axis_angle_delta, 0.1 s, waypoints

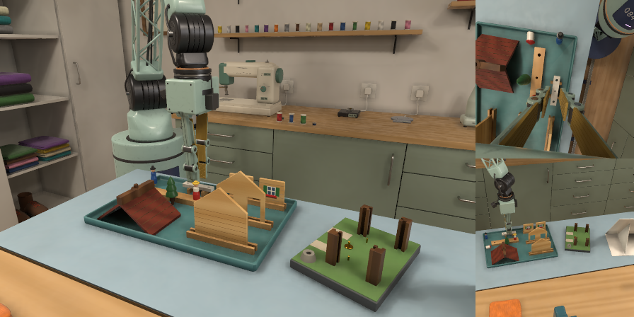R 567 -104 68, 0 0 -100, -47 88 0, 26. Base. Camera 1274 -512 382, -75 57 -32, 61 79 0

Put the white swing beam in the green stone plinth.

position: 0.0 0.0 -1.6; rotation: -0.06 -0.25 -0.97 0.9
base: 0.0 0.0 0.0
